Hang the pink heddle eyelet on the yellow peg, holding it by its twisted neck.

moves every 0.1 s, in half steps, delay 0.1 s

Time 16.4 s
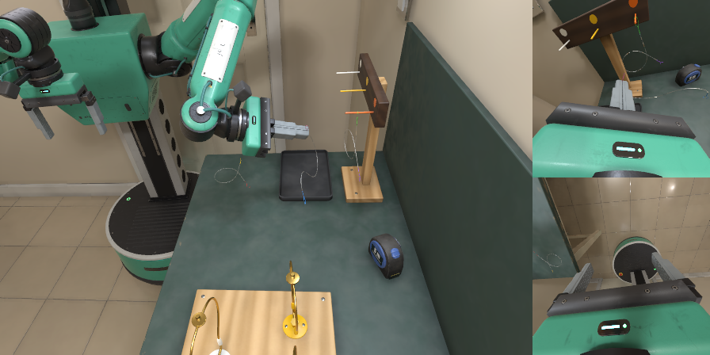C542 R386600404500600501400500495110e294557412 L513601390593532515498546411000e484537462

L485524490481482524500
L486524493483482525500
L485524495483482525500
L486524497481482524500
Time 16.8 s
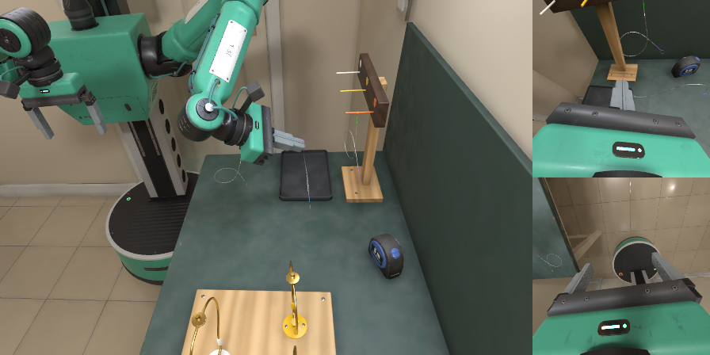C542 R386599404500600501400500495110e294557412 L510608388581555522505532405000e487543460

L485526499483480525500
L487526500482480527500
L487526500480482526500
L487526504483482525500
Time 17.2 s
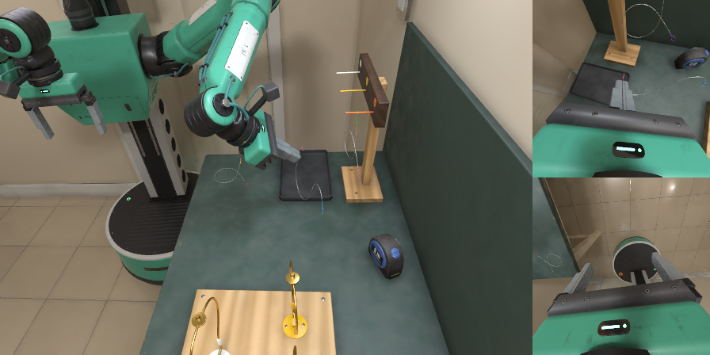C542 R386600404500600501400500495110e294557412 L508614387567570524513522403000e490546461

L487526507483482525500
L487528507483480525500
L487528507483480525500
L488526510481482524500
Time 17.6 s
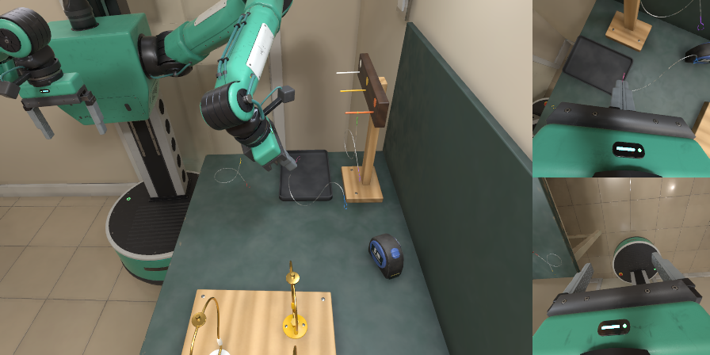C542 R386599404500600501400500495110e294557412 L505621388545586522526511404000e497552466

L489526513481482524500
L488526514482482527500
L489526513482480527500
L491526513483480525500
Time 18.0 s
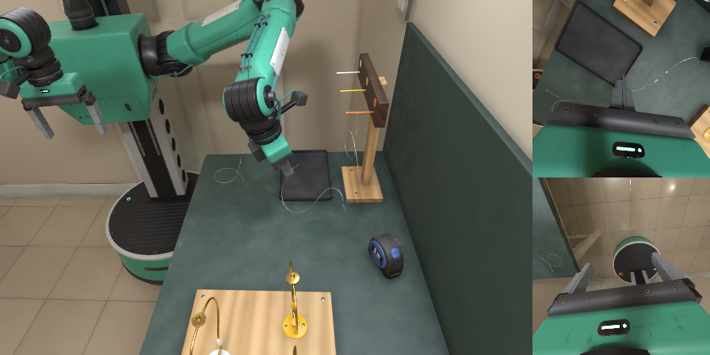C542 R386599404500600501400500495110e294557412 L503628391525596514538504408000e504559474

L491526518483482525500
L491526518483482525500
L493524519485484521500
L494522517488488516500
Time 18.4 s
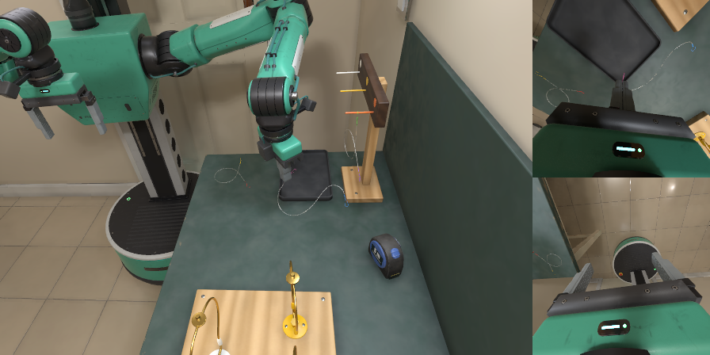C542 R386599404500600501400500495110e294558412 L502633394507600505549501413000e510565482

L495518515493492510500
L496514513497496505500
L496508512
L496504507
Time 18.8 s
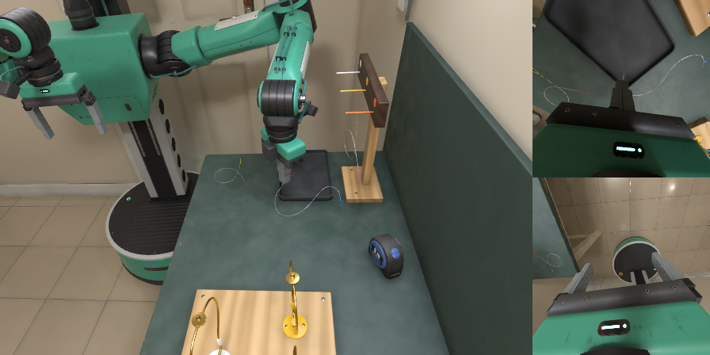C542 R386599404500600501400500495110e294558412 L501638397500600501554500416000e513571488

L498500504500500500500
hold
hold
hold
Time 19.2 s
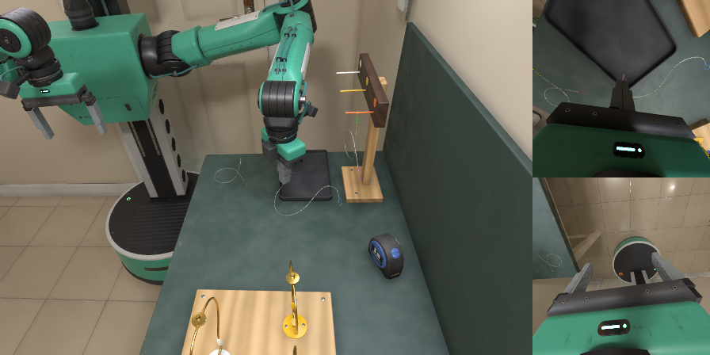C542 R386600404500600501400500495110e294558412 L501638397500600501554500416000e513572489

hold
hold
L497504501
L497512501
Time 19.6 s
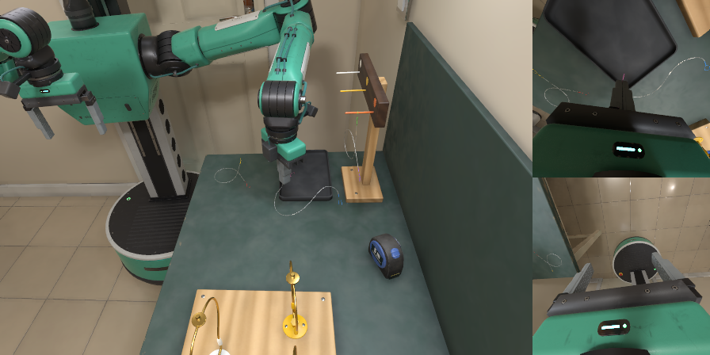C542 R386599404500600501400500495110e294558412 L501639397500600501554500416000e513572489

L498516504
L498514504
L499508502
L499504502
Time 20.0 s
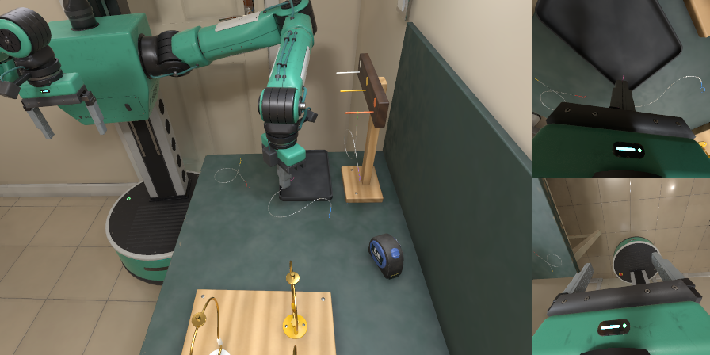C542 R386599404500600501400500495110e294558412 L501642397500600501553500416000e514573488

hold
hold
hold
hold
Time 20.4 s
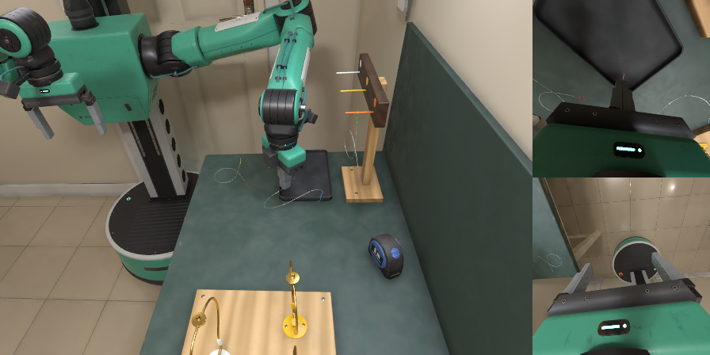C542 R386599404500600501400500495110e294558412 L502643397500600501553500416000e514573488

hold
hold
L497498501500500500526
hold
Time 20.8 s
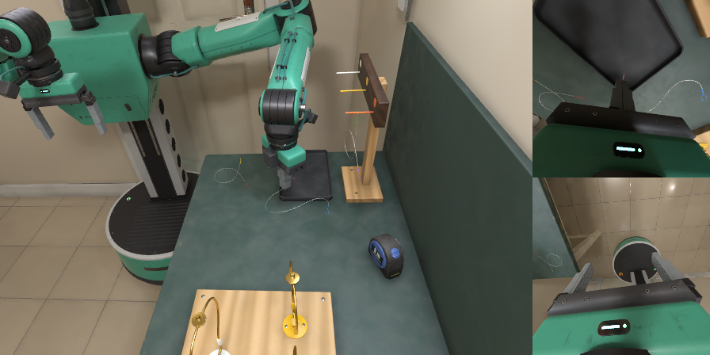C542 R386599404500600501400500495110e294558412 L501643397500600501553500416000e514573488

hold
hold
hold
hold
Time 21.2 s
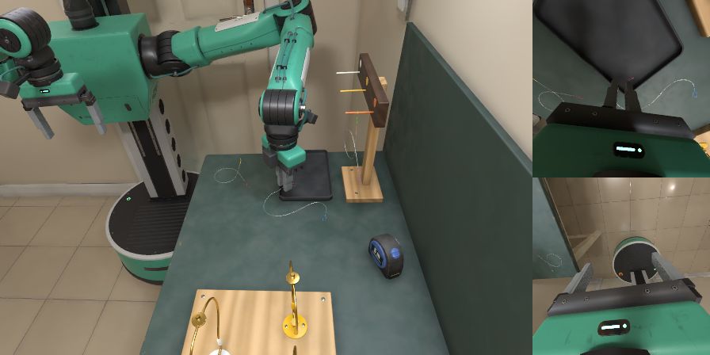C542 R386599404500600501400500495110e294558412 L501643397500600501553501416024e514573488

hold
hold
L498496504
L498490504
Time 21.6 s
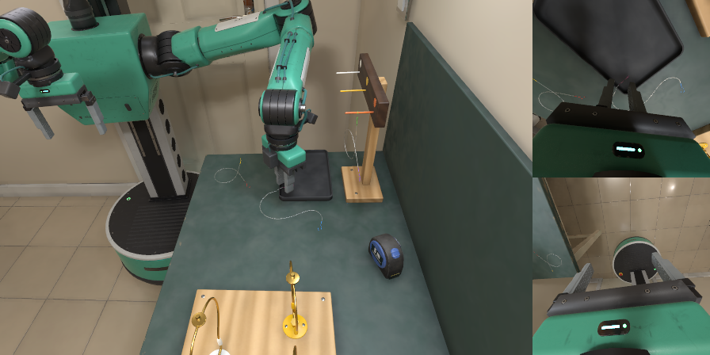C542 R386599404500600501400500495110e294558412 L501643397500600501553501415026e514573488

L499484502
L497480501
L496478503
L498482504
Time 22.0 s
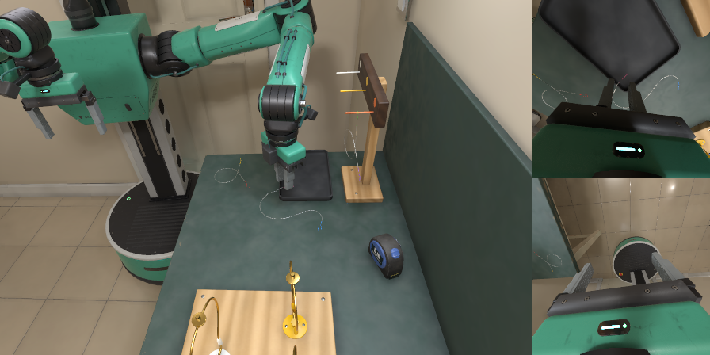C542 R386599404500600501400500495110e294558412 L501639397500600501553501416026e513572489

L499490502e501506498
Le500504496
hold
hold
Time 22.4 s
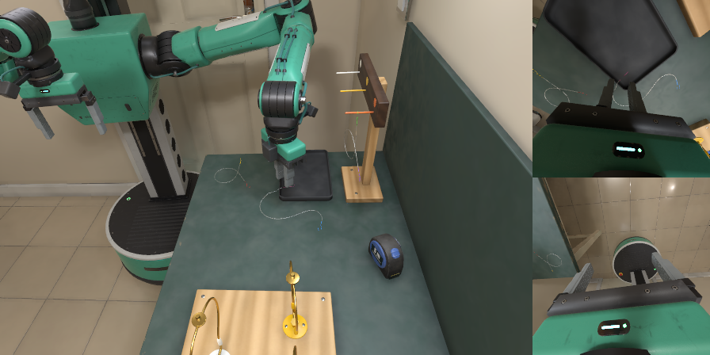C542 R386599404500600501400500495110e294558412 L501638397500600501553501416026e514573489

hold
L499498502498502499488
L498500504497510501500
L496504503499518502500
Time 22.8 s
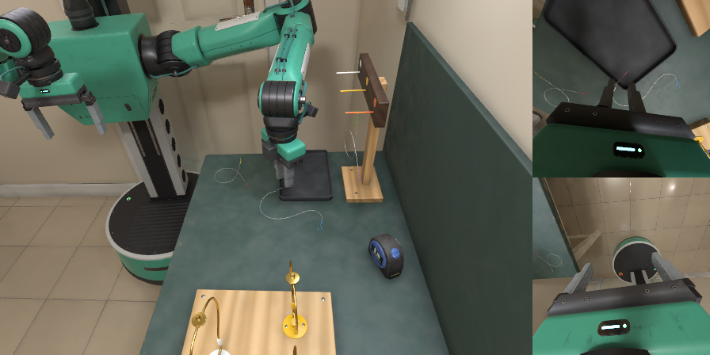C542 R386599404500600501400500495110e294558412 L502638397500600500552500415015e514573489

L496506503499526502500
L496508503499532502500
L496508503498534504500
L496508503498534504500
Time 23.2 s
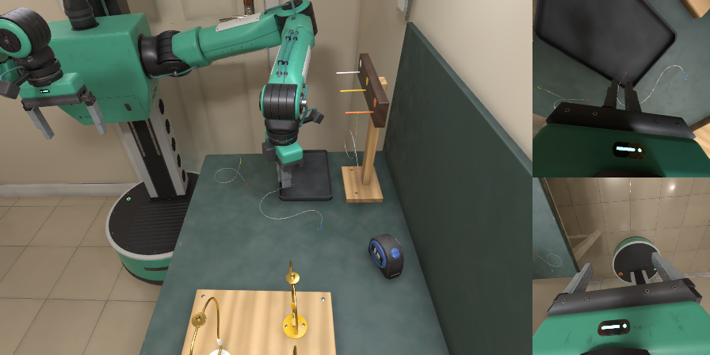C542 R386599404500600501400500495110e294558412 L501641397498600500533500406014e514574490

L498508504499530502500
L498506504499524502500
L496506503
L496506503
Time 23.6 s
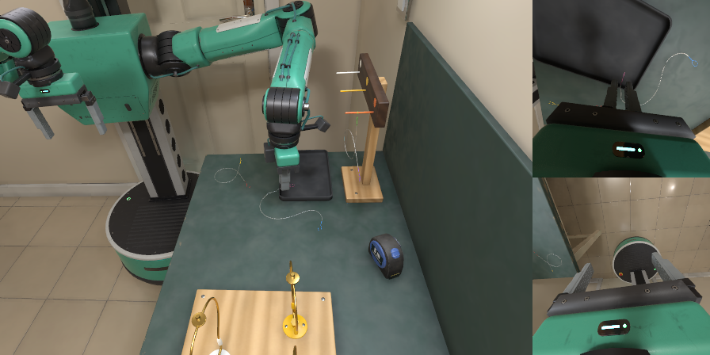C542 R386599404500600501400500495110e294558412 L501643398496600499513500401014e514575490

L499504502
L499502502
hold
hold
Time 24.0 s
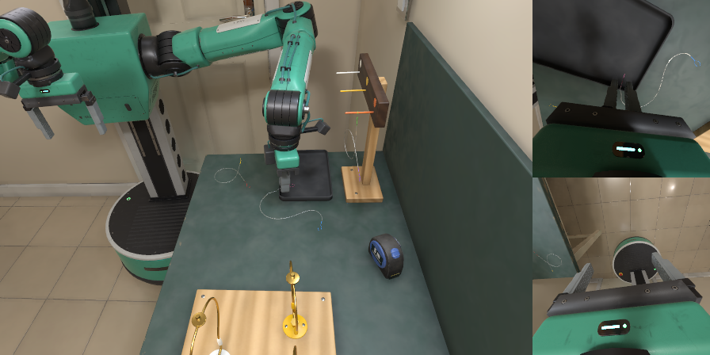C542 R386599404500600501400500495110e294558412 L501644398496600499513500401014e515576490

hold
L499498502500502500497
L499498502500502500496
hold
L496498503498500499497
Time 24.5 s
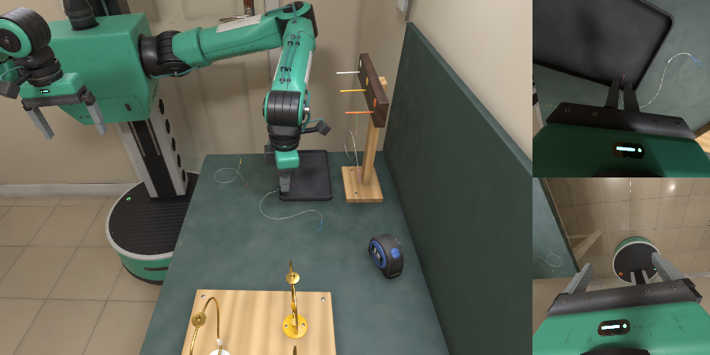C542 R386599404500600501400500495110e294558412 L501644398496600500512500401010e515576490

hold
L499496502500500500497
L499496502
hold
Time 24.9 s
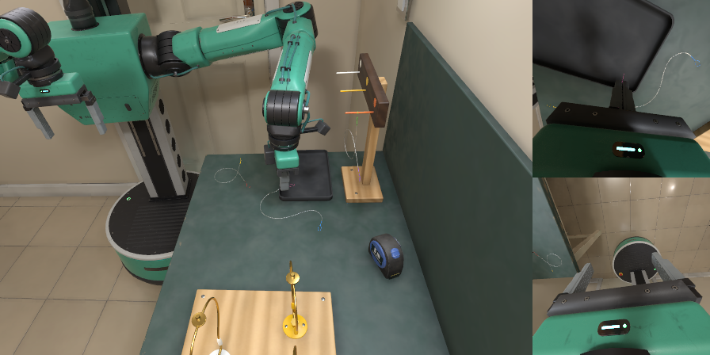C542 R386599404500600501400500495110e294558412 L501644398496600499512500401000e515576490

hold
hold
hold
hold
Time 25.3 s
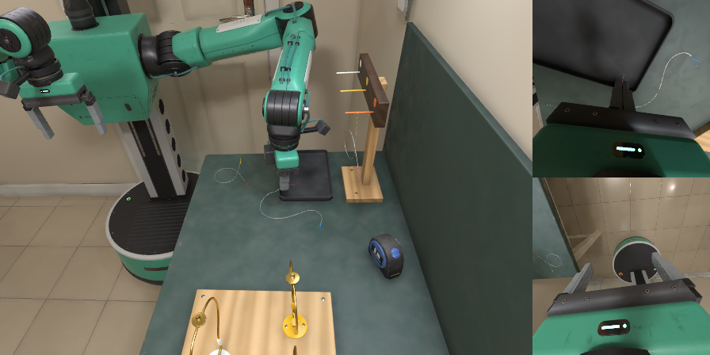C542 R386599404500600501400500495110e294558412 L501644398496600499512500401000e515576490

hold
hold
L502496501493500496500
L506496501483500494500
L508496502475502492500
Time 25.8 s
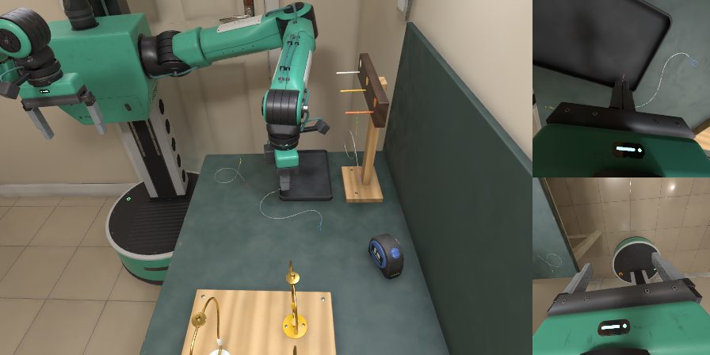C542 R386600404500600501400500495110e294558412 L501644397498600495512496401000e515576491

L508494502471504490500
L506494501470502489500
L506494501468502488500
L506496501467504490500
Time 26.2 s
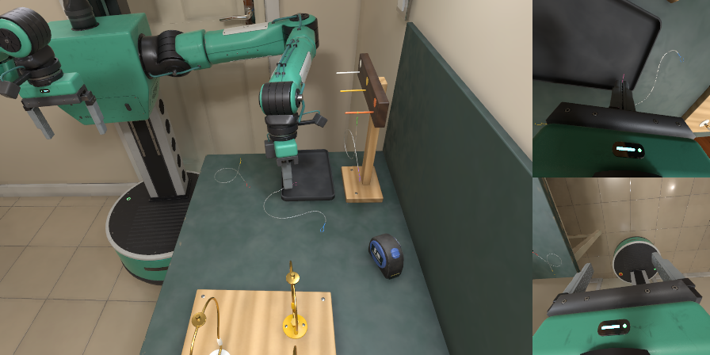C542 R386599404500600501400500495110e294558412 L504644397505596473509473404000e518587502

L504496500467504490500
L502496501468502488500
L500496500468502488500
L498496499470502489500e493554541
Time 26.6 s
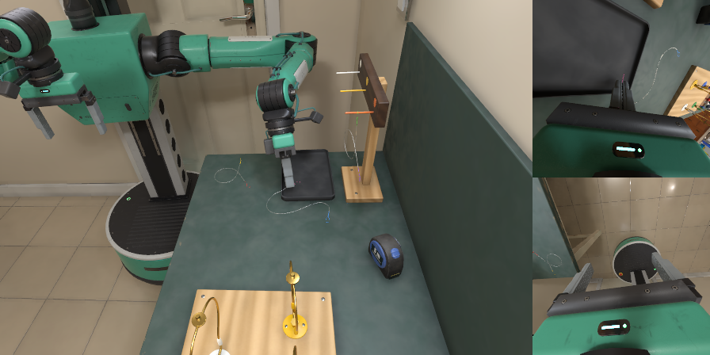C542 R386599404500600501400500495110e294558412 L505643397513584448503447415000e518607516

L498496499469502491500
L497496501467504490500
L497496501468504488500
L497496501475502492500
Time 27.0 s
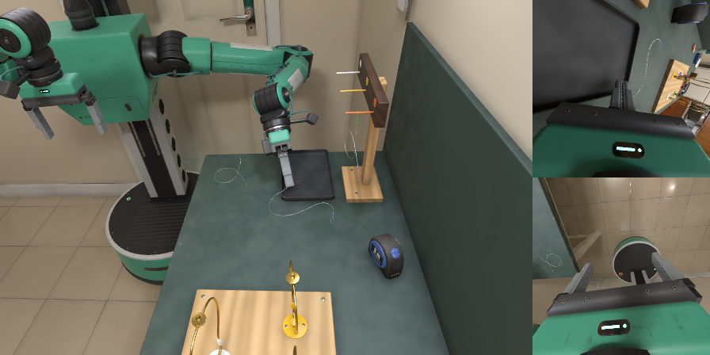C542 R386599404500600501400500495110e294558412 L505643397517570431497431428000e516617523

L497496501480500495500
L497496501488500496500
L497498501495500497500
hold
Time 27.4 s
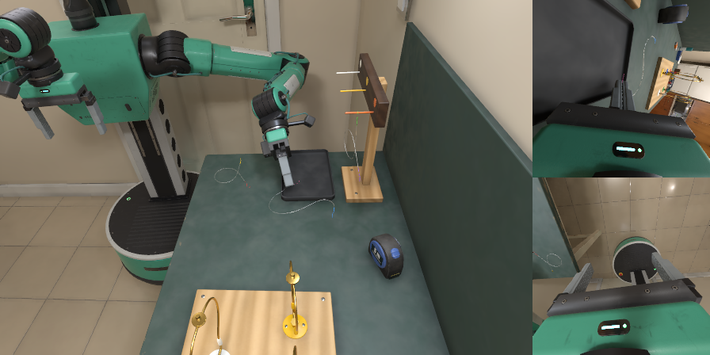C542 R386599404500600501400500495110e294558412 L505643397520561423493422437000e513625529

hold
hold
hold
hold
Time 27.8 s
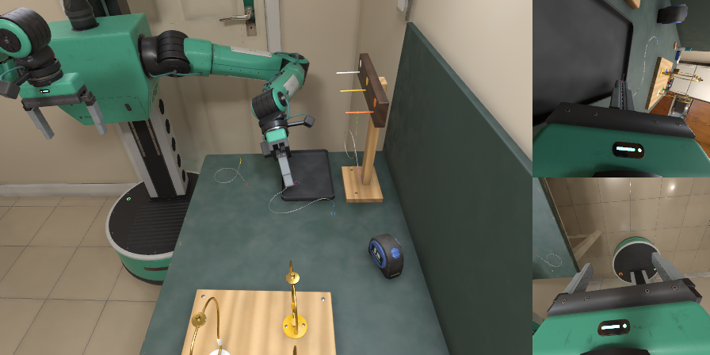C542 R386599404500600501400500495110e294558412 L505643397520560423493422437000e513625529

hold
hold
hold
hold
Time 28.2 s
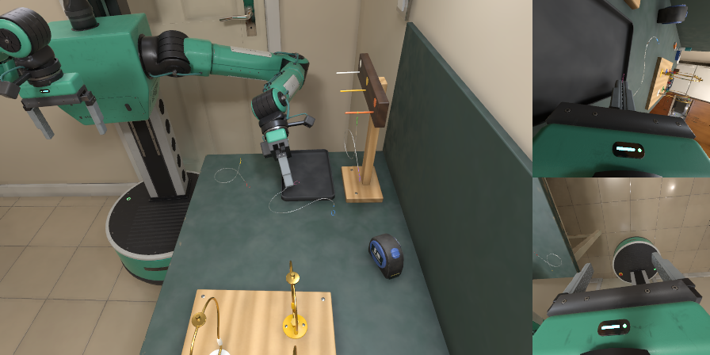C542 R386599404500600501400500495110e294558412 L505643397520560423493422437000e513625529

hold
hold
hold
hold
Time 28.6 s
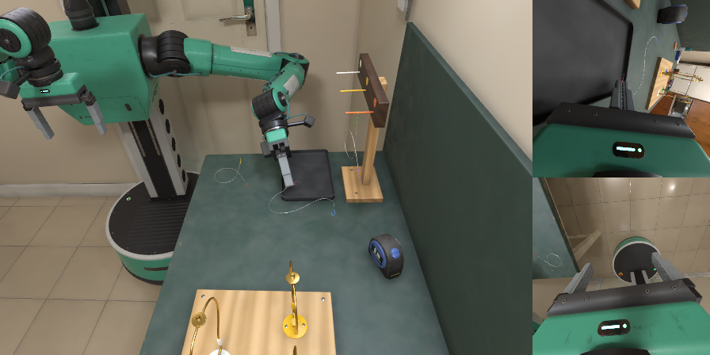C542 R386599404500600501400500495110e294558412 L505643397520560423493422437000e513625529

hold
L499496502500500500515
hold
hold
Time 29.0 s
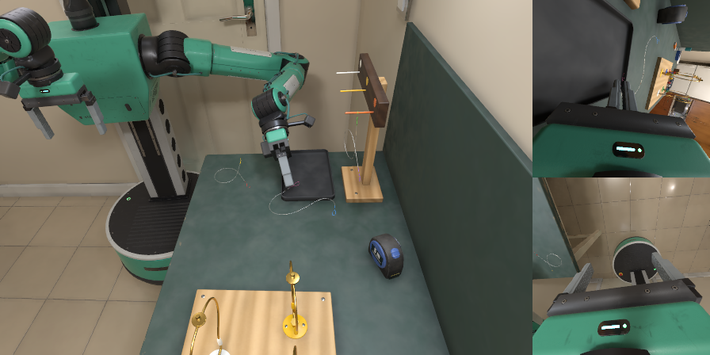C542 R386599404500600501400500495110e294558412 L505643397520561423493422437014e513625529

hold
hold
hold
L496494503
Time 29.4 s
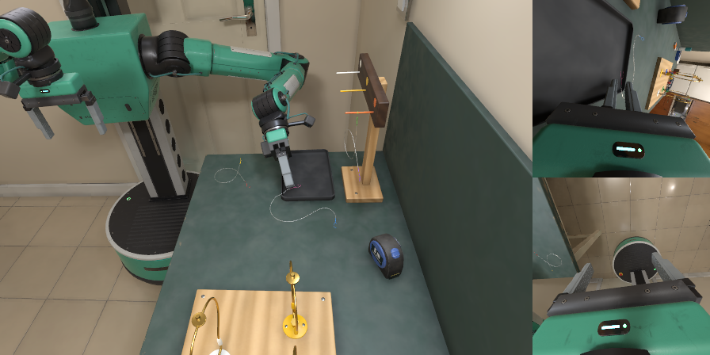C542 R386599404500600501400500495110e294558412 L505643397520561423493422437015e513625529

hold
L499496502
L499498502508498502500
L499498502517496502500
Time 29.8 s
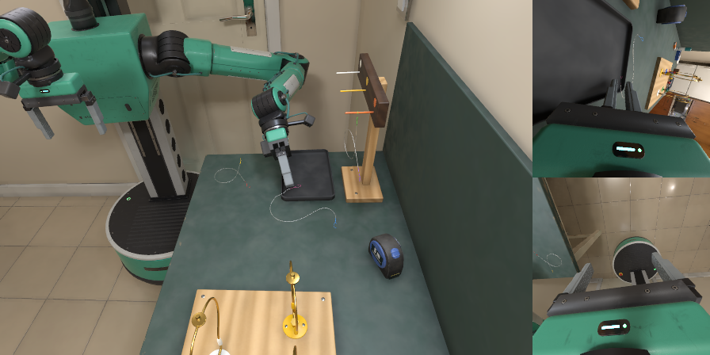C542 R386599404500600501400500495110e294558412 L505643397520561424494423437015e513625529

L499498502526494502500
L498498504532492503500
L498498504534490504500
L497498505534490504500
